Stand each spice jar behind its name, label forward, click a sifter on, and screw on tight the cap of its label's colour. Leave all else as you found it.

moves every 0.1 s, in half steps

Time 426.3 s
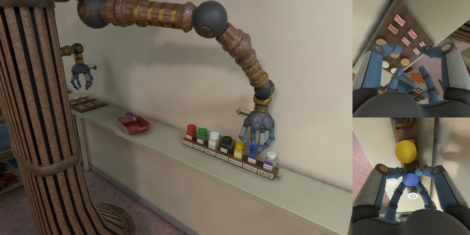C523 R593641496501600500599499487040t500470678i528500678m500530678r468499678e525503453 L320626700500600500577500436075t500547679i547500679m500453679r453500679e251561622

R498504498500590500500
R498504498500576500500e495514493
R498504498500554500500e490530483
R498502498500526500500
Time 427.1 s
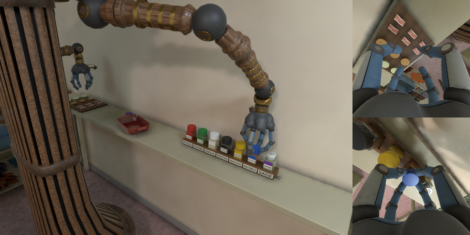C523 R593641496500600500575500433040t500470678i528500678m500530678r468499678e524506451 L320626700500600500577500436075t500547679i547500679m500453679r453500679e251561622

R498498500500498500500t500501499i498500499m500498499r502500499
R496492498500488500500t500499500i501500500m500501500r499500500e492514487
R496486500500472500500t500499500i501500500m500501500r499500500e485526476
R498484500500446500500t500499500i501500500m500502500r499500500e478544469
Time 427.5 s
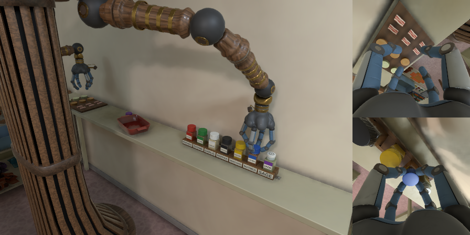C523 R593640496500600500581500442044t500468678i530500679m500532678r466499678e522510447 L320626700500600500576500436075t500547679i547500679m500453679r453500679e251560622

R498486498500422500500t500498499i502500499m500502499r498500499e483536478
R498492498500410498500t500497499i503500499m500503499r498500499e493516491
R498498500500406498500t500498500i502500500m500502500r499500500e502506502
R498500500500408500500t500498501i505500501m500503501r499501501
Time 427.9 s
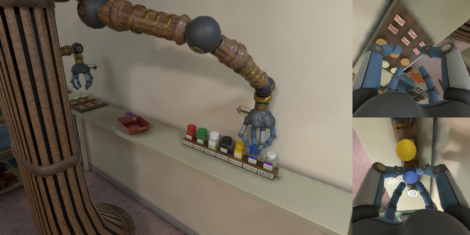C523 R593638495501600500600499504050t500465677i533500678m500534678r464499678e519514443 L320626700500600500577500436075t500547679i547500679m500453679r453500679e251561622

R498498500500408500500e500504502
R496498498500408500500t500499501
R496498498500408500500i502500500r499500500e500502502
R498498498500406500500t500499500m500501500r499500500
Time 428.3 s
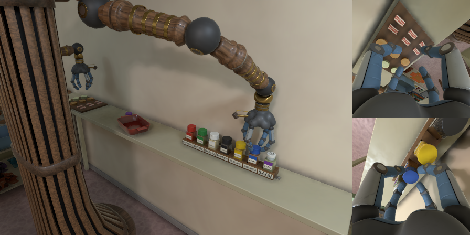C523 R593639495500600501572500569053t500464679i537500679m500536678r463500679e519515443 L320626700500600500576500436075t500547679i547500679m500453679r453500679e251560622

R498496500500406500500e501502504
R498498500500408500500
R498498500500408500500e501502504
R496500500500408500500
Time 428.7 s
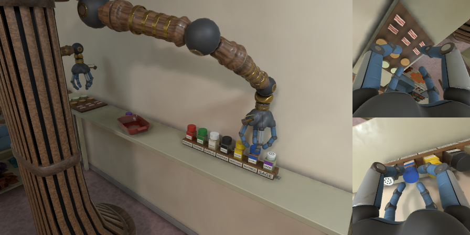C523 R593638495499600501508500600055t500463679i537500679m500537678r463500679e519516443 L320626700500600500577500436075t500547679i547500679m500453679r453500679e251560622

R498498498500408498500e502500502
R498498498500408498500
R498498498500406500500e501500504
R496498500500406500500
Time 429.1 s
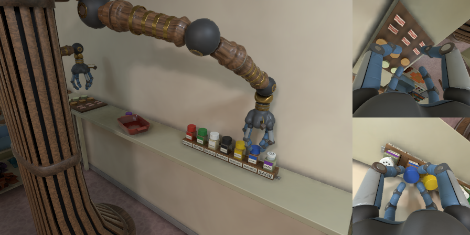C523 R593638495499600500440499580055t500463679i537500679m500537678r463500679e519516443 L320626700500600500577500436075t500547679i547500679m500453679r453500679e251561622

R498498500500408500500e501500504
R496498500500408500500
R498498498500408498500e502500502
R498498498500408498500
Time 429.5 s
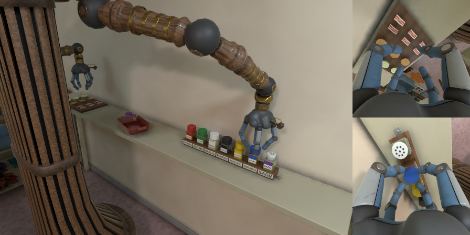C523 R593639495499600500402500521055t500463679i537500679m500537678r463500679e519516443 L320626700500600500577500436075t500547679i547500679m500453679r453500679e251561622

R498498498500416500500
R496498500500442500500e500500502
R498498500500468500500
hold
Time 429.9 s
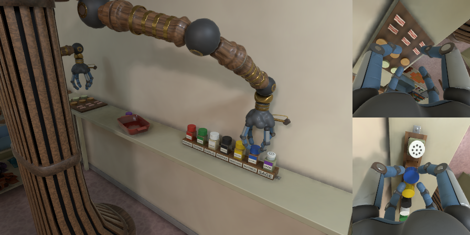C523 R593638495500600500403499474055t500463679i537500679m500537679r463500679e519516443 L320626700500600500577500436075t500547679i547500679m500453679r453500679e251560622

R496498500500498500500
hold
hold
R498506498t500503500i496500500m500497500r503500500
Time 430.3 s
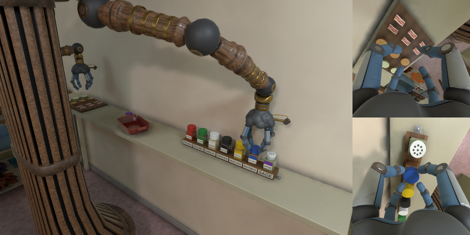C523 R593638495499600500404499473055t500463679i537500679m500537678r463500679e519516443 L320626700500600500576500436075t500547679i547500679m500453679r453500679e251560622

R498512500t500504500i495500500m500496500r504500500
R498512500t500504500i495500500m500496500r504500500
R498506498t500504500i495500500m500496500r504500500
R498502500t500504500i495500500m500496500r504500500
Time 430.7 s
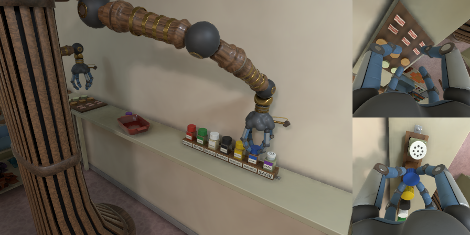C523 R593641495499600500404499473045t500468679i532500679m500533679r467500679e519518444 L320626700500600500576500436075t500547679i547500679m500453679r453500679e251560622

Rt500504500i498500500m500496500r504500500
Rt500502499i495500498m500496498r504500498
R498500500500504500500t500509495i484500492m500486493r514500493
R498500500500524500500t500515492i475500487m500477488r523500488
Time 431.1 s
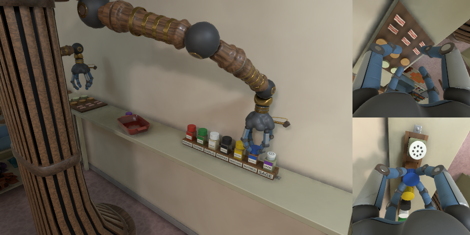C523 R593641495499600499403499477041t500470678i530500679m500530678r469500678e519518444 L320626700500600500576500436075t500547679i547500679m500453679r453500679e251560622

R496500500500550500500t500517491i473500486m500475487r525500487e503498504
R496500500500572500500t500516492i474500486
R496500500500584500500
R496500500500590500500e500500502
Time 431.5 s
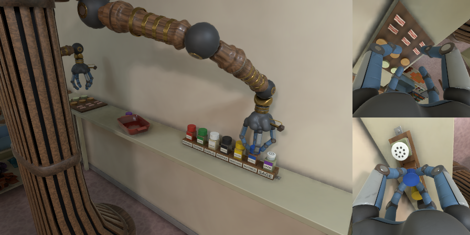C523 R593641495499600500406499533040t500470678i529500678m500530678r470499678e519519444 L320626700500600500576500436075t500547679i547500679m500453679r453500679e251561622

R496500500500592500500
R496500500500592500500e503500504
R496500501500592500500
R496502501500592500500e500502502
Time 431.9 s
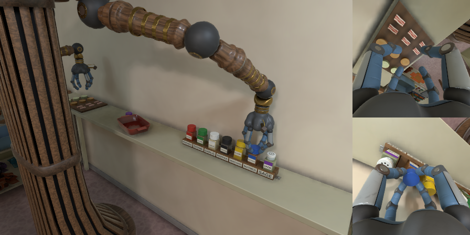C523 R592641495499600501451499587040t500470678i530500678m501530678r470499678e519518443 L320626700500600500576500436075t500547679i547500679m500453679r453500679e251561622

R498502502498592500500
R498500502498592500500e503498506
R498500502500592500500
R498500502500592500500e501502504
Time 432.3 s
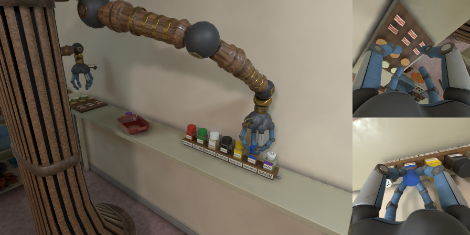C523 R592642495500600500520500598040t500470678i529500678m500530678r470499678e519518444 L320626700500600500576500436075t500547679i547500679m500453679r453500679e251560622

R498500502500592500500
R498500502500592500500e501500504
R498500502502592500500
R498504502500592500500e501502504
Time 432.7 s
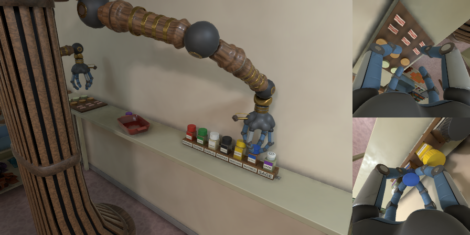C523 R592641495499600501579500561040t500470678i529499678m501530678r470499678e519518444 L320626700500600500576500436075t500547679i547500679m500453679r453500679e251560622

R500506502498592500500
R500504502498592498500e501500504
R500500502500592498500e503496504
R498500500500592500500
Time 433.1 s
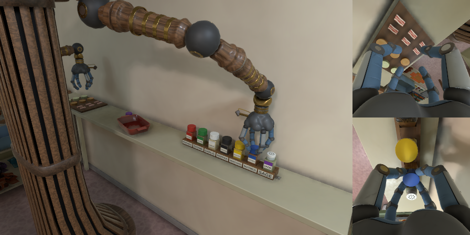C523 R593642496500600500600500495040t500470678i529500678m501530678r470500678e519518444 L320626700500600500577500436075t500547679i547500679m500453679r453500679e251560622

R498500500500592500500m499477488r523501488e501502504
R500500502500586498500
R500500502500574500500e503500506
R500500502502554500500m495477488r523498489
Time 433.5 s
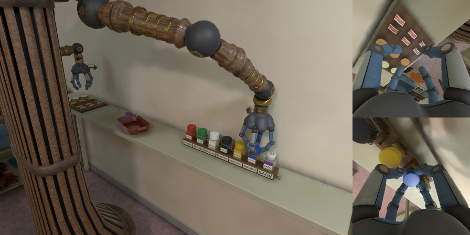C523 R593642496500600500579500439039t500471678i528494678m506529677r470505677e519517445 L320626700500600500577500436075t500547679i547500679m500453679r453500679e251561622

R500500500502526500500i475507487m491477488r523493489
R498500500500508498500i476511487m488477488r523489488
Ri477512487m487477488r523487488
Ri477513487m486477488r523486488
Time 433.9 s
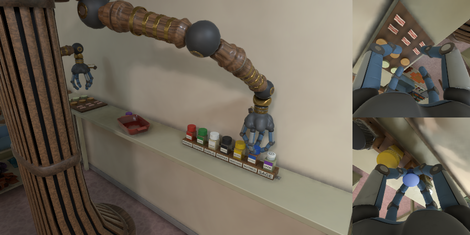C523 R593642496501600499576499435039t500471678i528494678m507529677r470506677e519517445 L320626700500600500577500436075t500547679i547500679m500453679r453500679e251561622

Rt500510495i485508493m491486493r515492493
R500498500t500502499i497501499m499497499r503499499
R500496500502504500500t500499500i501500500m500501500r499500500
R498494500t500499500i502500500m500501500r499500500
R498490500t500498500i502501500m500502500r499499500
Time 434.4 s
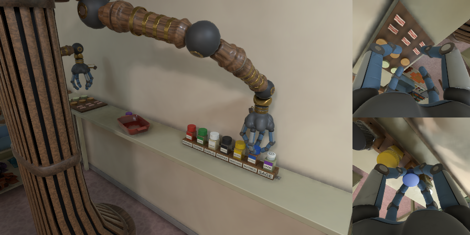C523 R593642496500600500575500434043t500469678i529493678m507531678r468508678e519517444 L320626700500600500577500436075t500547679i547500679m500453679r453500679e251561622

R498482498t500498500i502501500m499502500r499499500
R494472501500498500500t500492500i509502500m497508500r493497500
R480462512500494500500t500487501i515504501m495513501r485495500
R462462528500488500500t500488501i514505501m495513501r487495501e499464490
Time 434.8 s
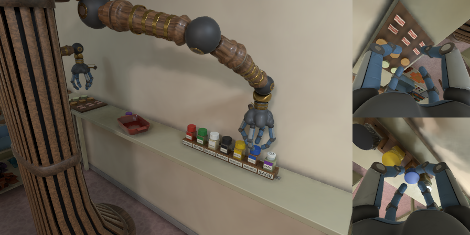C523 R591636497501600500576500435059t500460678i538496678m504539678r461504678e519514442 L320626700500600500577500436075t500547679i547500679m500453679r453500679e251561622

R440476545500480500500e501468494
R420492563500474500500t500497500i504502500m498504500r498498500e504476500
R409498569500470500500i502501500e504484502
R404498573500468502500r500499500e508490513
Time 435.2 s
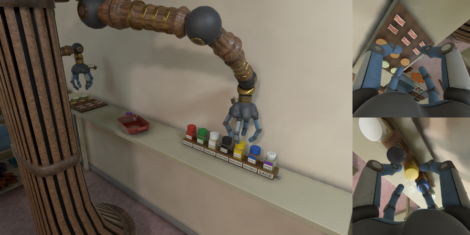C523 R575634510501600500587499451074t500453679i547499679m501547679r453501679e519507441 L320626700500600500577500436075t500547679i547500679m500453679r453500679e251561622

R406496573500468502500e512490520
R406500573500468502500e513498524
R404500573502468502500m499500500e516498530
R406498575502468502500e519500539
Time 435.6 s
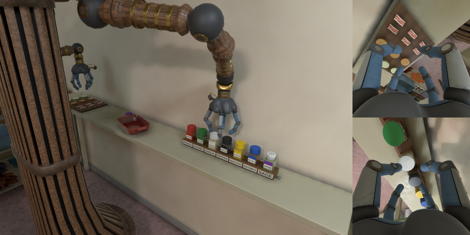C523 R554633527501600500597499474075t500453679i547500679m500547678r453500679e522505446 L320626700500600500577500436075t500547679i547500679m500453679r453500679e251561622

R406498573500470502500e521506545
R406500575500470500500e522510551
R406500575502468500500e523510559
R406498573502468502500e522510563
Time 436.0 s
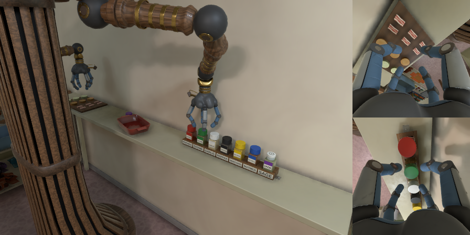C523 R534634544501600500600499498075t500453679i547500679m500547679r453500679e527506456 L320626700500600500577500436075t500547679i547500679m500453679r453500679e251561622

R408498573500468502500e522516567
R408498575500468500500e521520575
R408498575500468500500e520518585
R408498575500468502500e516520595
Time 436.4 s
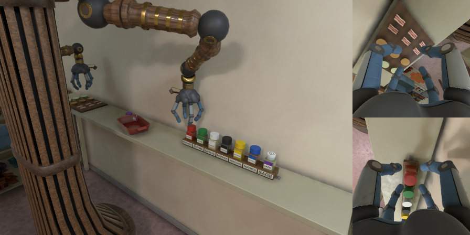C523 R513633561501600500597499523075t500453679i547500679m500547679r453500679e531510473 L320626700500600500577500436075t500547679i547500679m500453679r453500679e251560622

R408500575502468502500e512520596
R408500575502468500500e508522600
R410498574500468500500e503522605
R410498574500468502500e496522610
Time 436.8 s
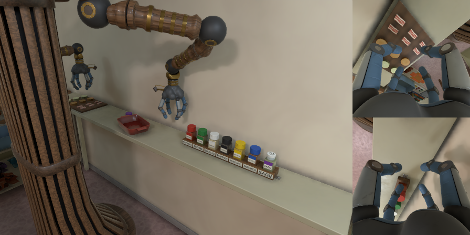C523 R493633579501600500588499547075t500453679i547500679m500547679r453500679e533514496 L320627700500600500576500436075t500547679i547500679m500453679r453500679e251561622

R410500576500470502500e490522612
R410500576502470500500e484518615
R410498576502468500500e478516612
R410498576502468500500e470516613
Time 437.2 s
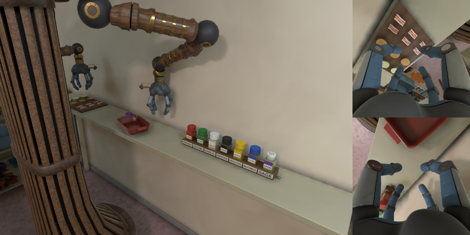C523 R473633596500600500574500567075t500453679i547500679m500547679r453500679e530518521 L320627700500600500577500436075t500547679i547500679m500453679r453500679e250561622

R412500576502468500500e462518612
R412504574500468500500e456518609
R412510576500468500500e448518608
R412518578502468500500e441522604
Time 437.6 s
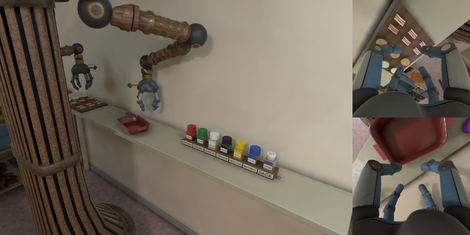C523 R453635614501600499555500583075t500453679i547500679m500547679r453500679e520522547 L320627700500600500577500436075t500547679i547500679m500453679r453500679e250561621

R412528576502468502500e434528597
R412536576502468502500e426530594
R412542576502468500500e416532590
R412544576502468500500e409534585
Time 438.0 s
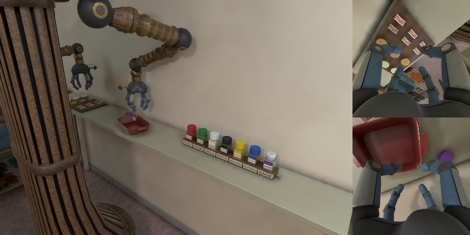C523 R433643632500600499533501595075t500453679i547500679m500547679r453500679e503528569 L320627700500600500577500436075t500547679i547500679m500453679r453500679e250560621

R414540576504470500500e406530579
R418534573504472500500e407526569
R430524564502474500500e414522556
R446516548502478500500e433518538
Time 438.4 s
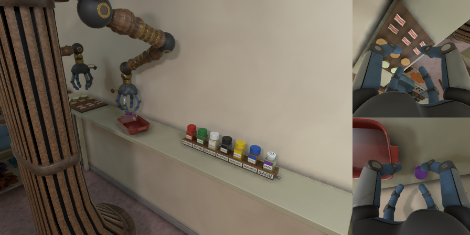C523 R415651649500600499511501599075t500453679i547500679m500547679r453500679e482534584 L320627700500600500576500436075t500547679i547500679m500453679r453500679e250561621

R470506529504488500500e459508523
R489502511504496500500
hold
R500498498
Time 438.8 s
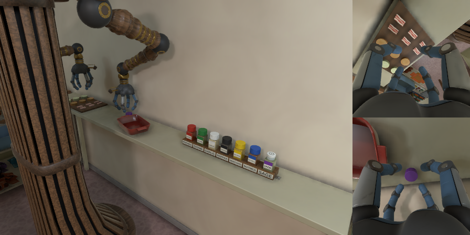C523 R410652653500600500505500600075t500453679i547500679m500547679r453500679e477535587 L320626700500600500576500436075t500547679i547500679m500453679r453500679e250561621

hold
hold
hold
hold
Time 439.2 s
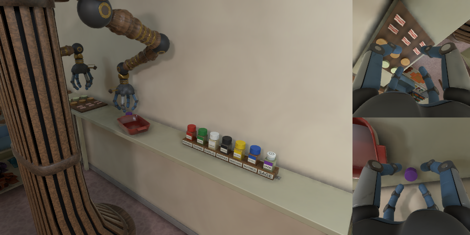C523 R410652653500600500505500600075t500453679i547500679m500547679r453500679e477535587 L320627700500600500577500436075t500547679i547500679m500453679r453500679e250561621

R503498494
hold
hold
hold
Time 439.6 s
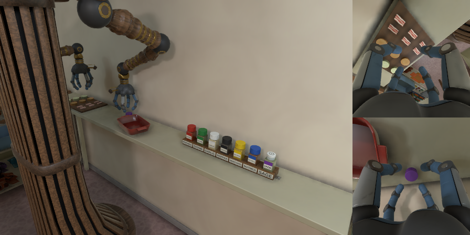C523 R411652653500600500505500600075t500453679i547500679m500547679r453500679e478535587 L320627700500600500576500436075t500547679i547500679m500453679r453500679e250561621

hold
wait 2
R506506501500492500500t500505500i495500500m500496500r505500500
R509514505500486500500
R511520507500482500500t500505500i495500500m500496500r505500500
